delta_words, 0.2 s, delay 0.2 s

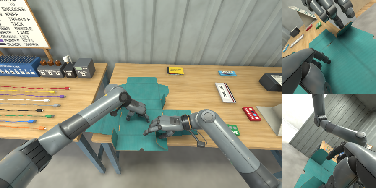R 57 548 282, -56 83 3, -82 -56 3, 47, tips 17 4 124, 27 90 125, 6 44 75, -13 40 67. L -13 610 401, 2 100 1, -100 2 2, 65, tips 17 10 122, 28 -99 125, 6 -44 75, -13 -40 67. Base. Head 0 46. Camera 626, 0 72 70, 100 0 0

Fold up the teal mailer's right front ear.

R left 8 down 1 away 4 tipright 3 close 1t500501500i500500500m500500500r500500500 L left 4 down 10 tipleft 1 close 15t501498500i499509502m500500500r500500500 B500500500
